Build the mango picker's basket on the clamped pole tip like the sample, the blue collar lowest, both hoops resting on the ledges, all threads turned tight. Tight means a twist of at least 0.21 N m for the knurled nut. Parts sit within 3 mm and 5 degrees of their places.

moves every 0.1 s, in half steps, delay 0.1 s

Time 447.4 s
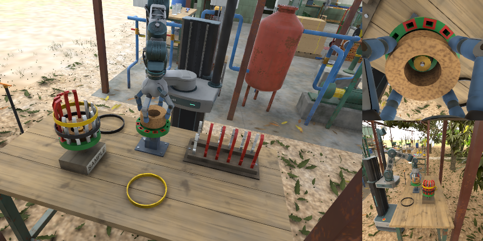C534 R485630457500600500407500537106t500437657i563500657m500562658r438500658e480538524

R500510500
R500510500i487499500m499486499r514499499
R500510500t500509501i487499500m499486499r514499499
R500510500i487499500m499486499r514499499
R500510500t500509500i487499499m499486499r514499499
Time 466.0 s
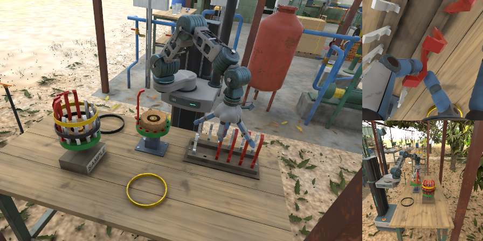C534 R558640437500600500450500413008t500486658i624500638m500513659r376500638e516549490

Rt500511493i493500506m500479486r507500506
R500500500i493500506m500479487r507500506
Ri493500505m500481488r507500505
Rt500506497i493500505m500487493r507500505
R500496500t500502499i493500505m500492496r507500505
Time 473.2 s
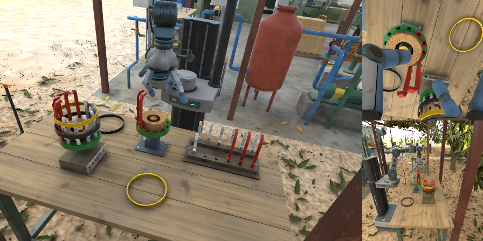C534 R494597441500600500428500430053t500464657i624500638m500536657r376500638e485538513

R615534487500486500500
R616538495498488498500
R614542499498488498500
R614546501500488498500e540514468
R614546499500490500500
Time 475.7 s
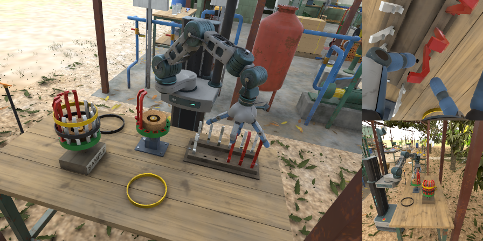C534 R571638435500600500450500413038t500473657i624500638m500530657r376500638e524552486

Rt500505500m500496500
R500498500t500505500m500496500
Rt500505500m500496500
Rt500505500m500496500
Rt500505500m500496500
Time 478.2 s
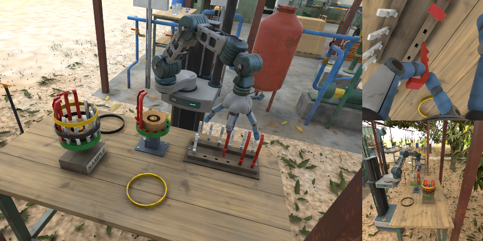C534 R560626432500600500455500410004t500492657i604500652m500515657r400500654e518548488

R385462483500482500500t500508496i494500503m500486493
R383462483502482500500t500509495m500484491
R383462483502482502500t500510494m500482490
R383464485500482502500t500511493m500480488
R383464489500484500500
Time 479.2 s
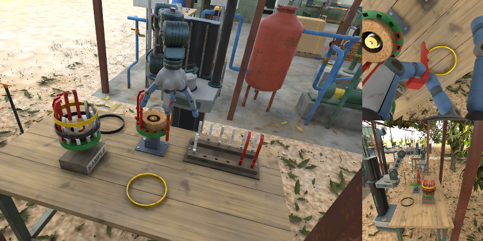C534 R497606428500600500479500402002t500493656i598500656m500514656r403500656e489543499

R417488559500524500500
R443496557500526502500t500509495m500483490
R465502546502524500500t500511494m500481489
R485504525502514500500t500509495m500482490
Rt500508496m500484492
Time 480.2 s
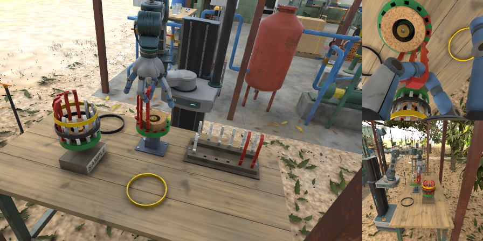C534 R480604441501600500459500409004t500492657i597500656m500515657r404500656e480539514

R496510496
R496510498
R498510500
R500510500
R502510500
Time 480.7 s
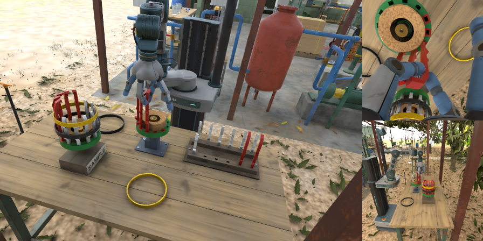C534 R479607441501600500459500409004t500492657i597500656m500515657r402500656e480539513

R502510502
R502510502
R502510502
R502510502
R502510502
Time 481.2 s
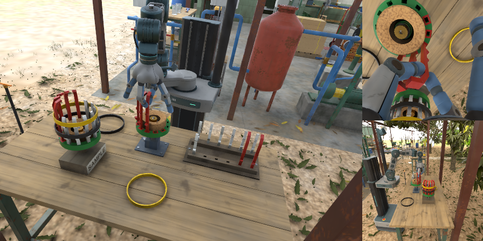C534 R480610441500600500459500409004t500492657i597500656m500515657r402500656e480539513

R502506502
hold
R500500500500502500500
hold
hold
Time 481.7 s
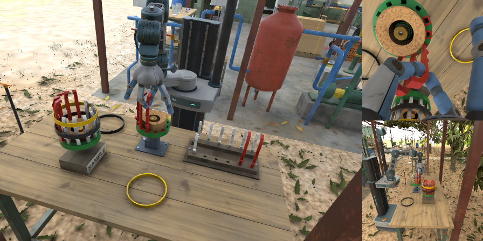C534 R480611441500600500458500409004t500492657i597500656m500515657r402500656e480539513

R500498500500498500500t500503499m500493497
R500498500500496500500t500501500m500498499
R500498500500496500500t500499500m500501500
Rt500497500m500503500
R500498500500496500500t500495500m500505500
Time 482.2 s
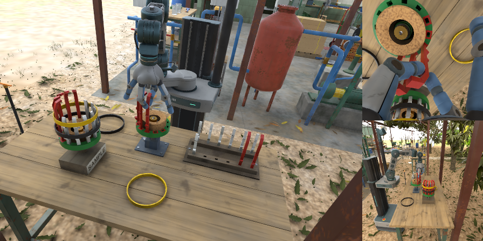C534 R480611441500600500460500408007t500491657i597500656m500517657r402500656e480539513

Rt500480500i513500493m500516500r487500493
R502494502t500477500i519500489m500520500r485500491
R502488504t500481500i519500488m500514500r486500491
R502484504t500490500i515500489r486500489
R500482506i510500492r489500491
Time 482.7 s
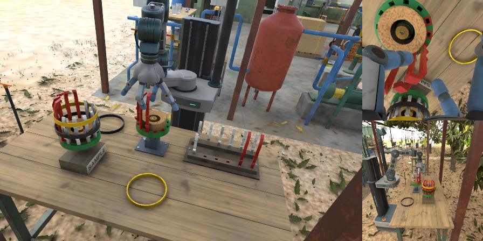C534 R480609442500600500461500408050t500466657i615500646m500535657r387500647e480539514

R502482506r491500493
R502482508i504500497r495500496
R502482508
R502480508r499500499
R502468506
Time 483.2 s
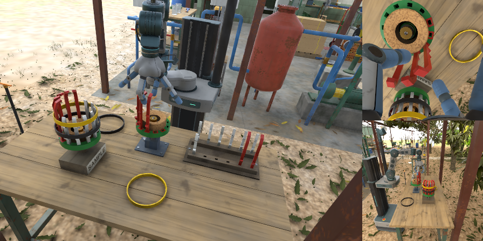C534 R481604444500600500461500408054t500463657i623500639m500536657r376500638e481538516

R508456504
R534460498
R566474492
R597488488
R615500487
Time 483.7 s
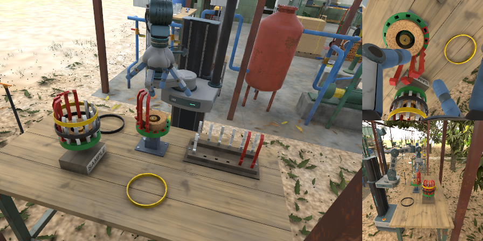C534 R490596443500600499461500408054t500463657i624500639m500536657r376500638e483537516

R625514487
R625526485
R623534487
R619540487
R617546487
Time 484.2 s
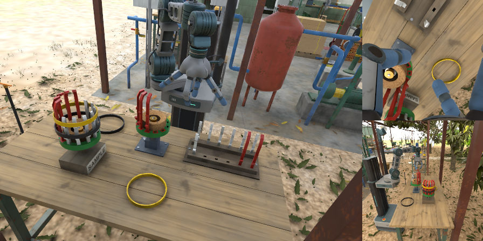C534 R524601440500600500461500408054t500463657i624500639m500536657r376500638e494538508

R617550485
R617550485500498500500e559524452
R615550487
R615550487
R617548485
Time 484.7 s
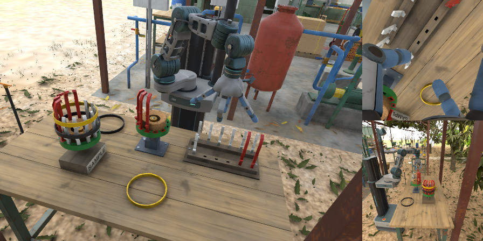C534 R555615437499600500462500408054t500463657i624500639m500536657r376500638e511543495

R613546483
R601542486500498498500
R580534489
R556524491
R528512494
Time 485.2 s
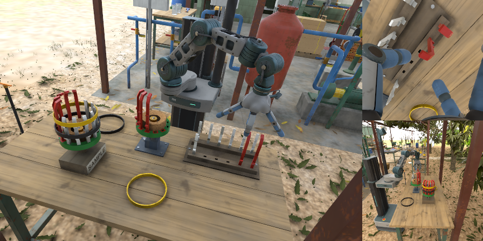C534 R582626434499600501462501407054t500463657i624500639m500536657r376500638e530550484

hold
hold
hold
R498516500t500505500m500496500
R498534500
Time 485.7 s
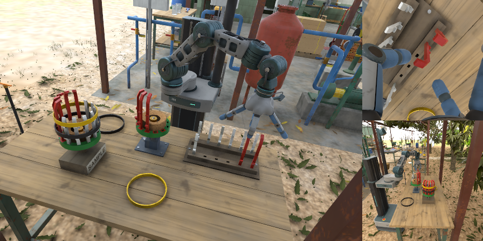C534 R584627433500600500463500407053t500464657i624500639m500536657r376500638e533552483

R498546498t500505500m500496500
R498550494t500505500m500496500
R497544488t500505500m500496500
R495534486t500505500m500496500
R497518490t500505500m500496500
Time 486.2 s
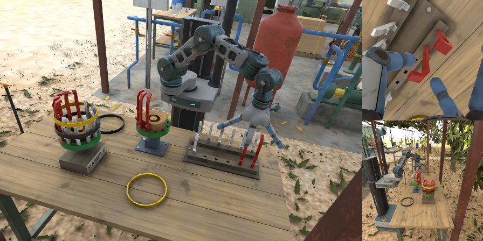C534 R583639431500600501462500407038t500472657i624500639m500530657r376500638e534555481

Rt500505500m500496500
Rt500505500m500496500
Rt500505500m500496500
Rt500505500m500496500
Rt500505500m500496500
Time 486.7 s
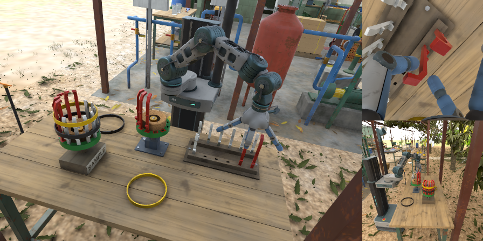C534 R583640431500600500463500407025t500480658i624500639m500524657r376500638e534555480

Rt500505500m500496500
Rt500505500m500496500
Rt500505500m500496500
Rt500505500m500495500
Rt500505500m500495500
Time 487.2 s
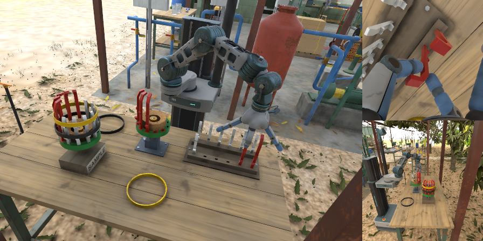C534 R583640431500600500463500407011t500488658i624500639m500518657r376500638e534555480

Rt500505500m500495500
Rt500503498m500496498
Rt500507495i498500502m500488493r503500502
Rt500511492i494500505m500480487r506500505
Rt500512493i493500506m500479488r507500506
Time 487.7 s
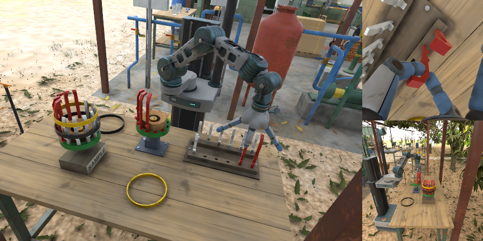C534 R583640431500600500463500407003t500492656i623500639m500515657r378500640e534555480

Ri493500506r507500505
Ri493500505r507500505
R500496500i493500505r507500505
R500476500i493500505r507500505
R498452500i493500505r507500505e490494507
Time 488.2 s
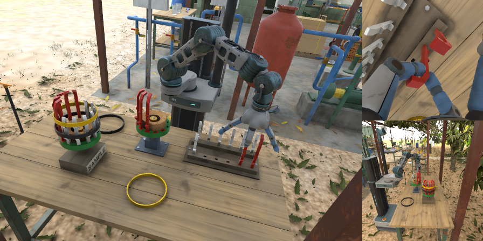C534 R583639431500600500463500407002t500493656i612500648m500514657r388500648e534555480

R486432499500496500500i493500504r507500504
R466422498500492500500i497500502r507500504
R436426496500486500500r507500504
R405438494500480500500i498500501r506500503
R387452495500476500500i499500500
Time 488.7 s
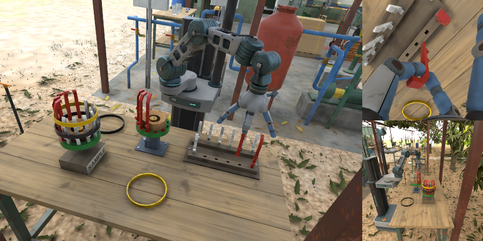C534 R573621430500600499470500405002t500493656i606500652m500514657r399500654e528550484

R381462495502474500500
R382468497502474502500t500511494i498500501r502500501
R380472499500474502500i496500502m500480488
R380472505500474502500
R380472507500476500500
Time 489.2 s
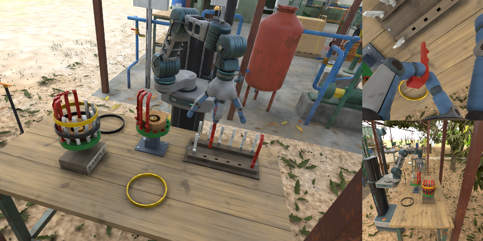C534 R541612429500600500494500400002t500493656i602500654m500514657r403500656e509544492

R380476509500476500500i497500501
R381478513500478502500
R381478519500482502500i497500501
R383480525502484502500e452496539
R390486535502490500500e453496545
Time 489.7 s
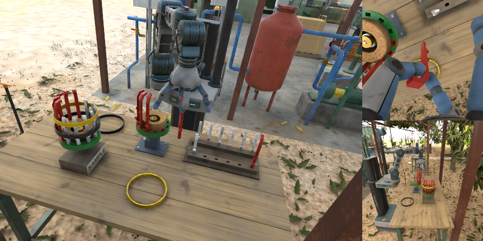C534 R509605432500600499514499401002t500493656i598500655m500514657r403500656e493540502

R402492542500496500500e459494548
R428496538
R452500531
R475502517
hold
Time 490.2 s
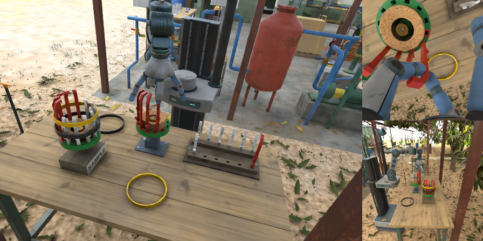C534 R488604441500600499518499402002t500493656i597500656m500514657r403500656e483539513

hold
hold
hold
hold
R500502496500504500500
R498506494500506500500
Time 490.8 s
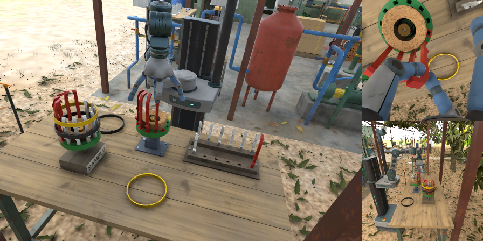C534 R488604441500600500517500401002t500493656i597500656m500514657r403500656e483538514

R498510494
R498510496500504500500
R498510498
R498512500
R500512502
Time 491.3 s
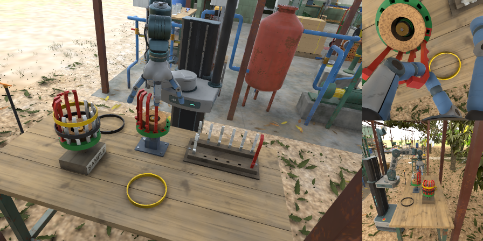C534 R488607440500600500513500401002t500493656i597500656m500514657r403500656e483539512

R502510502
R502510502
R500510502
R500510502
R500510502
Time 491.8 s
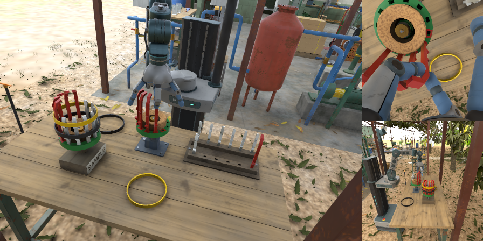C534 R488610441500600500514500401002t500493656i597500656m500514657r403500656e483539513

R500506502
R500502502
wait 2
Rt500508496m500484491
R500498500500502500500t500503498m500495497
R500498500500504500500t500499500m500501500
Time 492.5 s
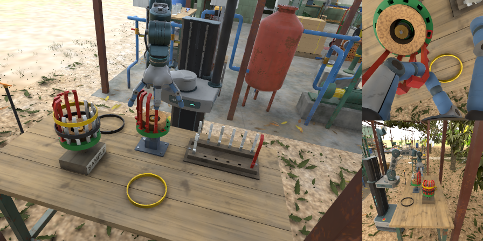C534 R488611441500600499513499401003t500492657i597500656m500514657r403500656e483539513

Rt500497500m500503500
R500500500502504500500t500495500m500504500
R500498500t500479500i512500493m500517500r487500493
R500492502500502500500t500477500i515500492m500522500r485500491
R500486504t500480500i519500488m500515500r485500491
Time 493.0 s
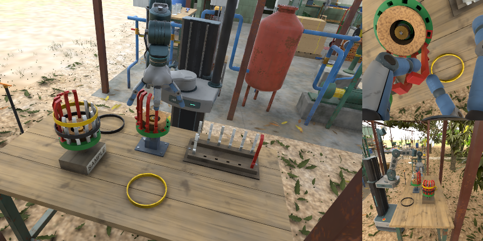C534 R488610441500600500510500401029t500478657i603500653m500526657r397500653e483539513

R500484504i515500490r486500490
R498484504t500496501i511500492r488500491
R498484506i507500494r491500492
R498482508
R498482508i502500498
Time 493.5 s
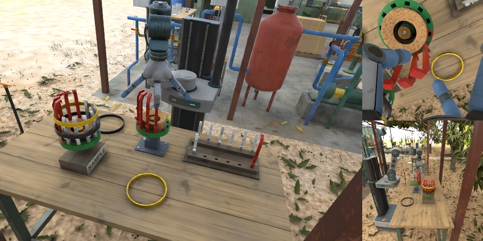C534 R488606443500600500510500401054t500464658i622500640m500536657r378500640e483538514

R498480508r498500499
R498468506i501500499r499500500
R504458504
R530462496500502500500
R558474491500504500500
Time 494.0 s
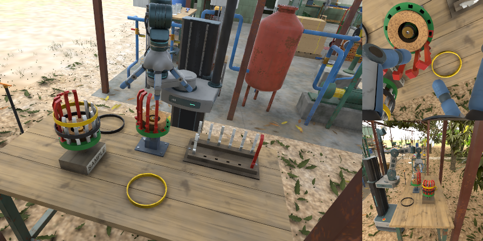C534 R488598444500600500510499400054t500464658i624500638m500536657r376500638e483537516

R587486485500506500500
R607496484502508500500
R619504481502508500500
R621510479500508500500e542510457
R619518477500510500500e545514453
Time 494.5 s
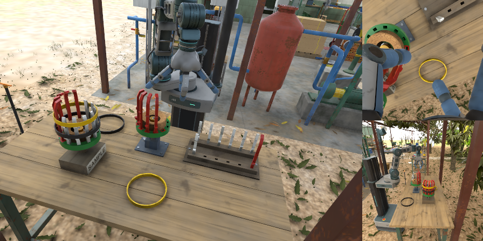C534 R515596440500600500503500400054t500464658i624500638m500537657r376500638e491538509

R615524477500510500500e549516451
R617532477498510500500e553520455
R615540477498512500500e560520456
R611544479500514500500
R609548480500516498500
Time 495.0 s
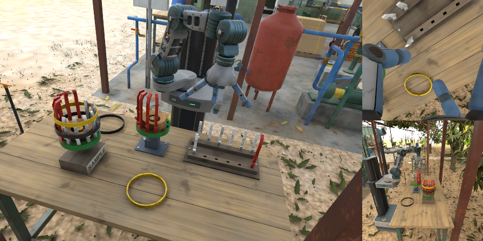C534 R546604435499600500492500400054t500464658i624500638m500537657r376500638e506542497

R609550486498518498500
R610550490498520498500
R610550494500520500500
R608550492500520498500
R604546494498518498500
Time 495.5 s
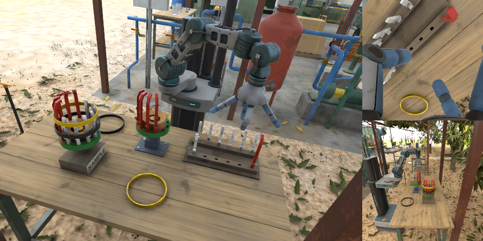C534 R576618432499600501475501403054t500464658i624500638m500537657r376500638e525549485

R596542492498518498500
R576532494498514500500
R552522493500508500500
R526510496500504498500
R508504500
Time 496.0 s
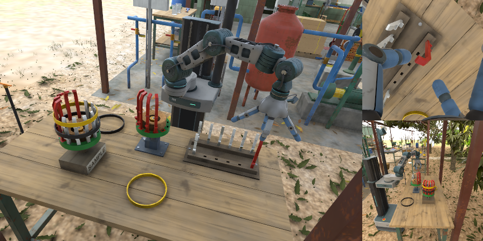C534 R596626430499600501463500407054t500464658i624500638m500537657r376500638e543557479

hold
hold
R500516500t500506500m500496501
R498534500500498500500
R498546496t500506500m500495500
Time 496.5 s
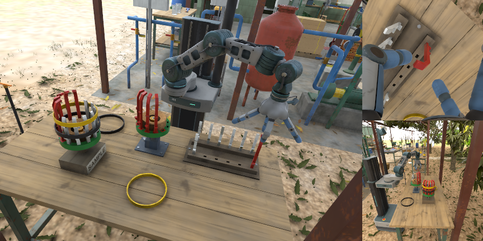C534 R597629430500600500463500407049t500467658i624500638m500535658r376500638e544558478

R498550492t500506500m500494500e498522494
R497544488t500506500m500494500
R495532486t500506500m500494500
R497518490t500506500m500494500
Rt500506500m500494500
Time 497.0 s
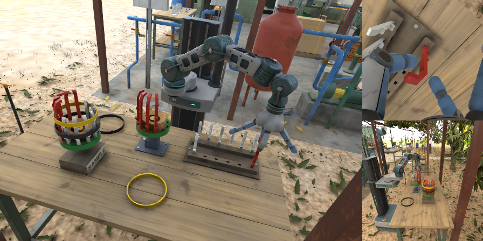C534 R596640428500600501463500407031t500476658i624500638m500527658r376500638e544562476

Rt500506500m500494500
Rt500506500m500494500
Rt500506500m500494500
Rt500506500m500494500
Rt500506500m500494500
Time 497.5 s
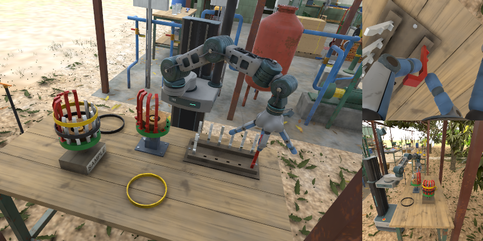C534 R596640427500600501463500407013t500486658i624500638m500518658r376500638e544563476

Rt500506500m500494500
Rt500502499m500498499
Rt500505496i499500501m500490494r501500501
Rt500510493i496500504m500482489r504500504
Rt500513492i493500506m500478486r507500506
